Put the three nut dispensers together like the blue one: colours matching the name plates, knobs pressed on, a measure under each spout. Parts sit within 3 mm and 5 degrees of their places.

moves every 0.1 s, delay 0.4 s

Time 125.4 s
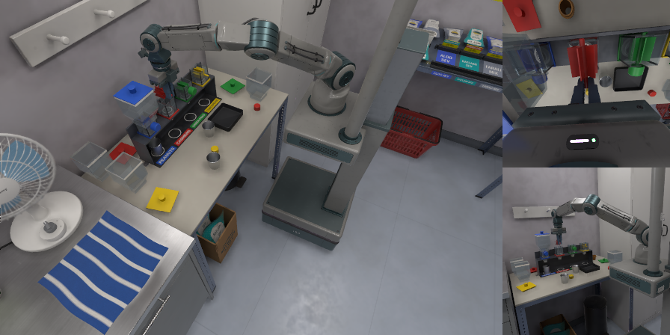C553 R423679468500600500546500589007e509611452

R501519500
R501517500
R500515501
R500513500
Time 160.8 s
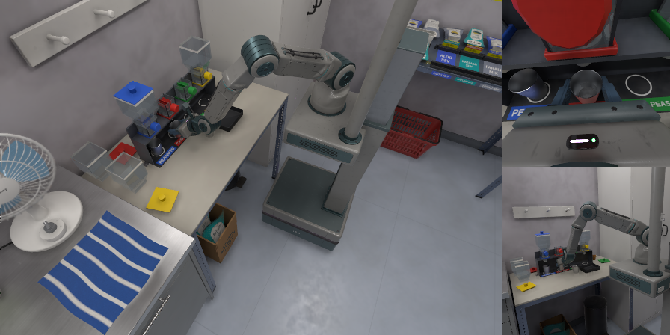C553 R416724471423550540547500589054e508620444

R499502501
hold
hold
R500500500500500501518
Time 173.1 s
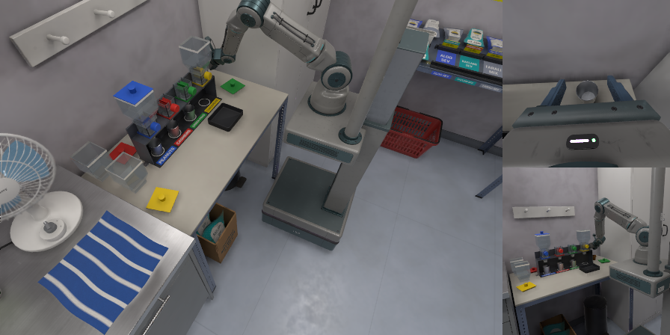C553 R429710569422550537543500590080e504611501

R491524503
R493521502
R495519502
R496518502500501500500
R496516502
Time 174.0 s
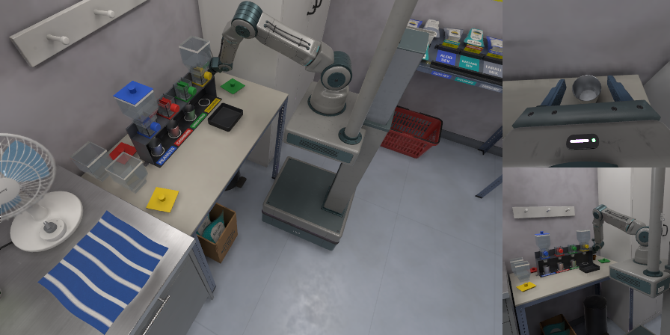C553 R425723571422550538544500590080e498622504

hold
R500500500500500500467
hold
hold
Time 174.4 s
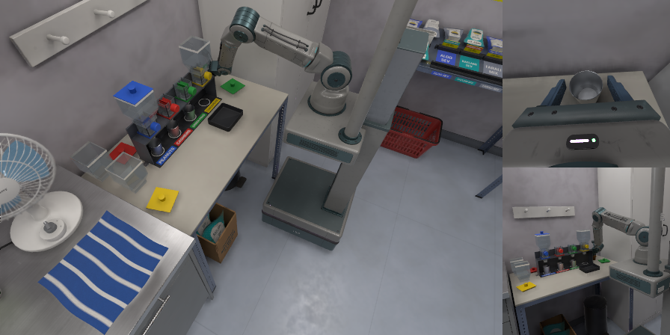C553 R424727572422550538544500590080e497626505

hold
hold
hold
R502486502500500500490
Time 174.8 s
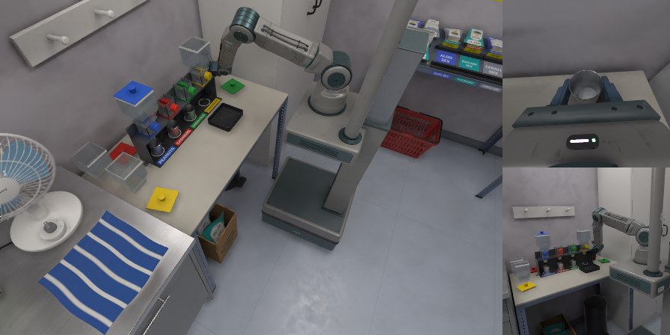C553 R424727571422550538544500590055e497626504

R504472504e509477499
R508461505e514469499
R512461503e517466499
R525469495e518467495
R538479486e517469490
R548490478e514475487
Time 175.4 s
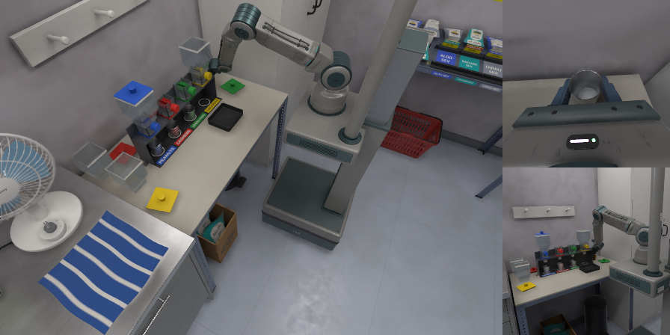C553 R425722572422550538544500590055e498622504

R554497474e512479487
R556500472e511483488
R556501471e510485489
R552503466e508489487
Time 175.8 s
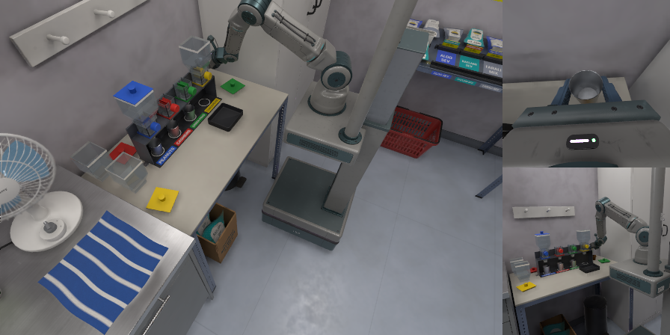C553 R435708570422550538544500590054e506608502

R543504461500501500500e504493481
R520508453500503500500
R496511447500505500500
R479514447500505500500
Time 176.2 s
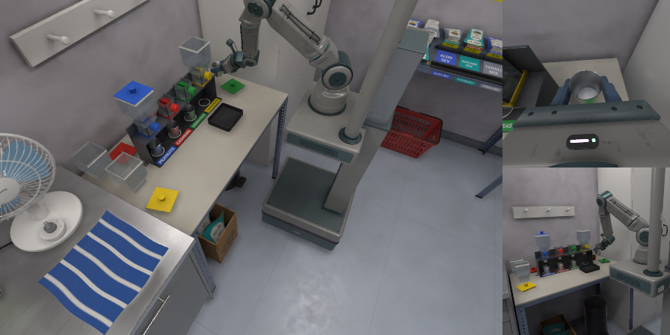C553 R458708559422550538544500590054e511600497

R473514452500505500500
R471513462500504500500
R472514473500503500500
R472516489500502500500e490519483
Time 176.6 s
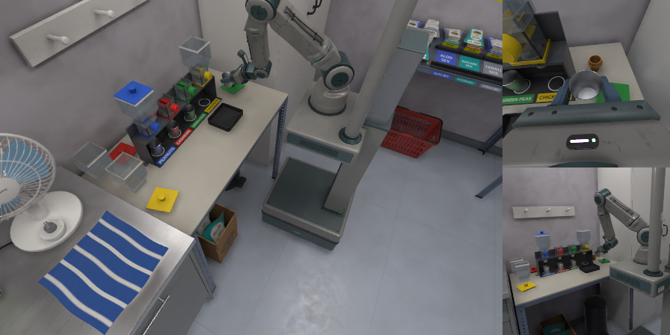C553 R468710540424550541547500588054e511598484

R472517503
R476514509
R483510509
R490507506
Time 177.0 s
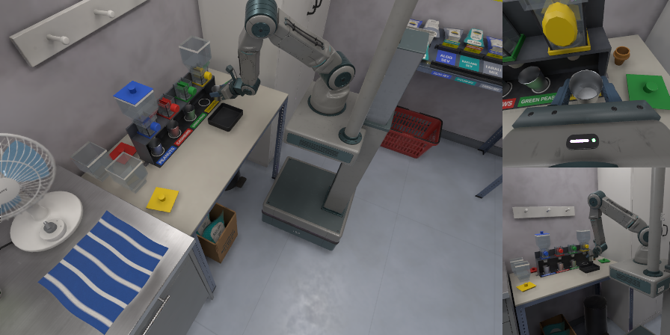C553 R456716523426550546553500585054e509604468

R493504503
R496502502
hold
hold
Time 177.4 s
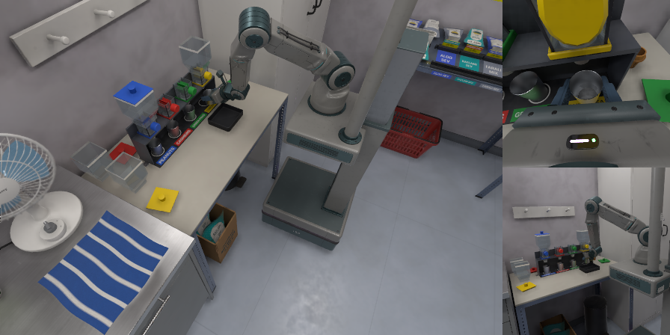C553 R446723525427550546554500584054e504611468

hold
R495501502
R490502505
R488503506
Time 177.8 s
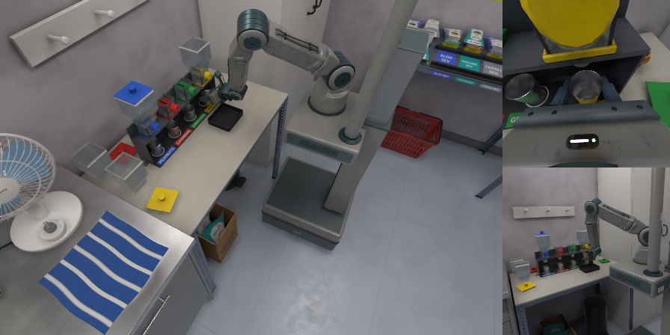C553 R444724526427550546553500585054e503613469

R489503506
R492503504
R495504503
R497504501
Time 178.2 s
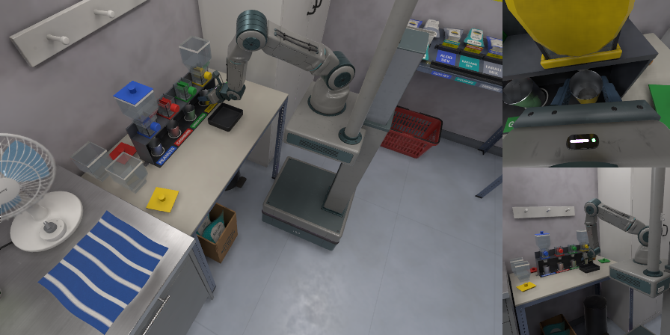C553 R441725527427550546554500584054e502614470

R499503500
hold
hold
R501499500500500500500
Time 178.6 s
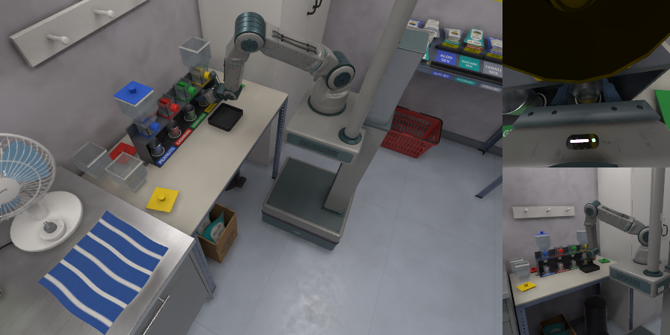C553 R438726529427550546553500585054e500616471

R501498500
R501498500
R502500499
R501501499
R500502500
hold
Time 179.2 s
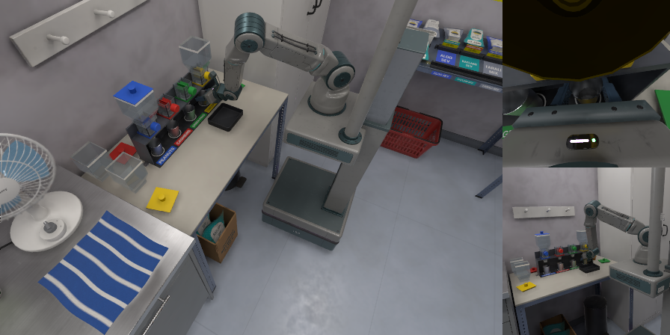C553 R438726529427550546554500584054e500616471

hold
R501501500500500500518
hold
R500500500
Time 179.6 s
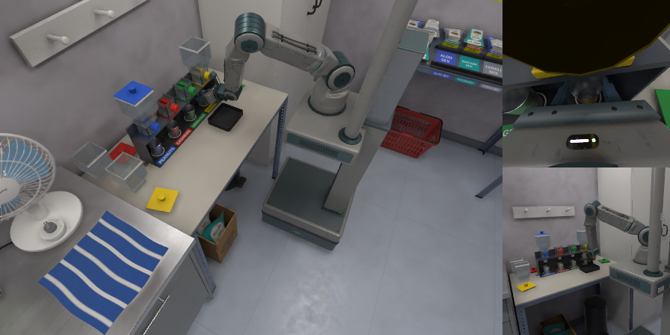C553 R438726528427550546553500584054e500616471

hold
R502498499
R512493493
R523487486
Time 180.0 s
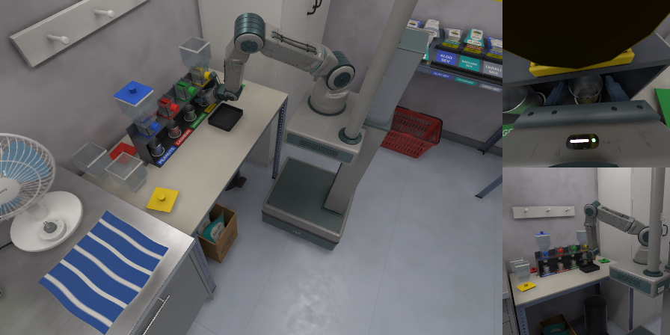C553 R439727528427550546553500584072e500616471

R531481480500500499500
R531477477498500495500
R522472474493500488500
R513468470489499480500
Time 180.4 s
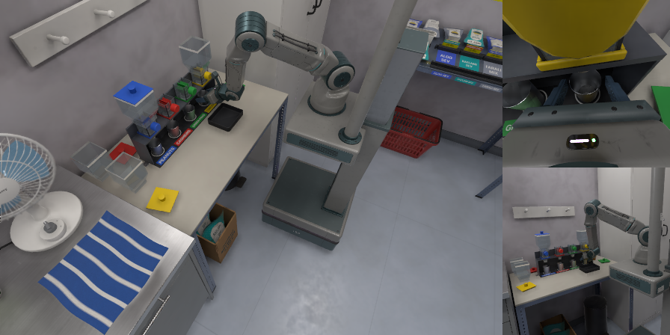C553 R442725527427550546554500584072e501615470

R506465468486498475500
R503464467485498473500
R502466469485498475500
R502469472487498478500
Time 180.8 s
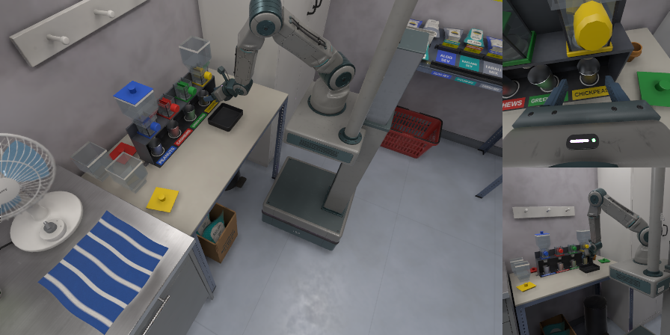C553 R453714516433561543553499585072e512600466

R501476480490499483500
R501482486493499487500e504496503
R500490492496499493500
R500495497498500497500
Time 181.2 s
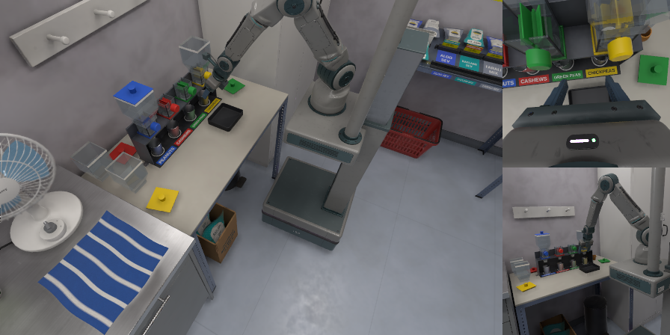C553 R454700503459588525550498587072e531583464

hold
hold
hold
hold
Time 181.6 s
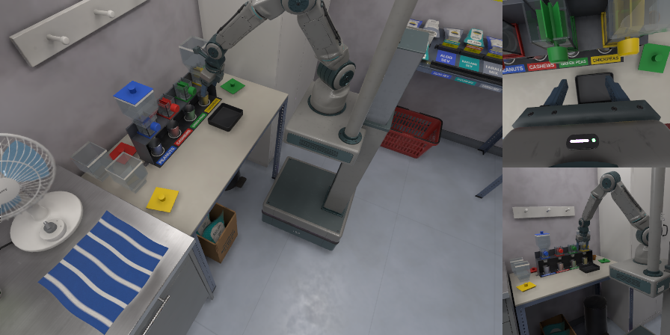C553 R455693498473595517548498588072e534581463

B499500504
B497500510
B495500518
B493500525
R500500499 B492500532
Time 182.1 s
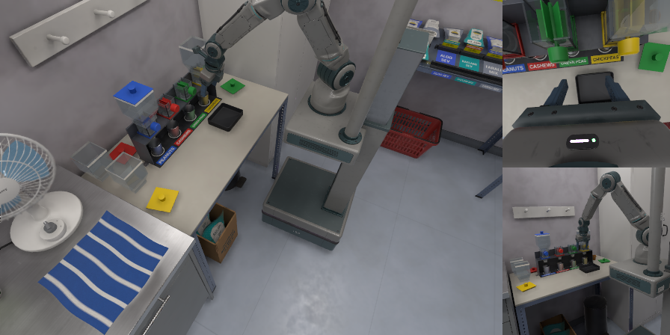C553 R455693497474595517549498587072e534581463

B490500539
B488499546
B486499551
B485499556
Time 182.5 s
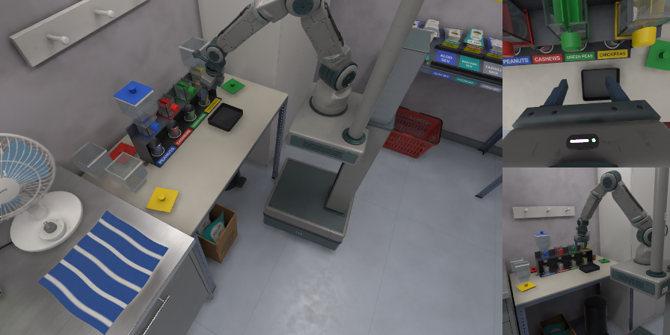C553 R456693489473595515544498590072e537581460

R500500500 B483499561
B482499566
B480499571
R501500500500499500500 B479498575
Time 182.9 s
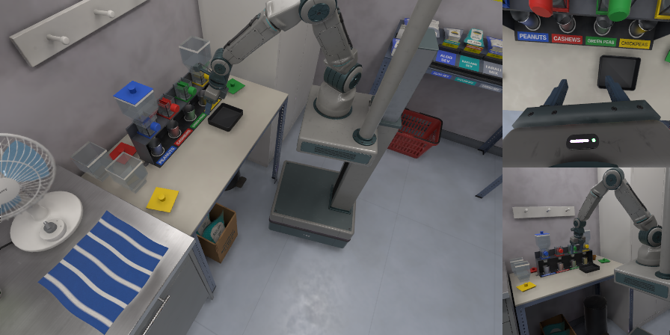C553 R461693467471595511531498595072e544581450

B479498579
R501499499 B478498581
B477498582
B477498584
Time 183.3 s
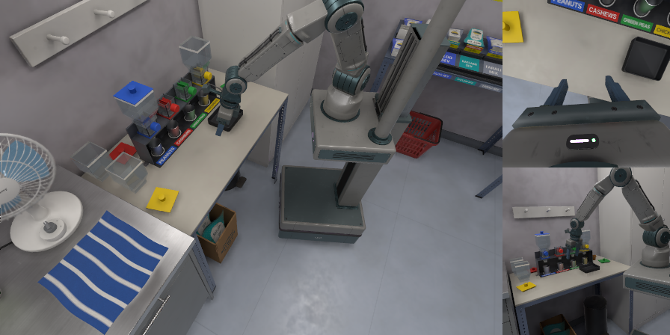C553 R473693437470595505511498599072e558582438

B477498586
B477498586
B476498586
B476498585
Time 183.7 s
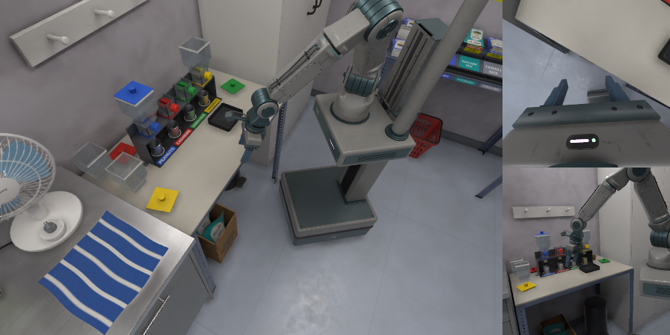C553 R497693405469595498486498599072e578581427

B477498583
B478498581
B479498578
B479498575
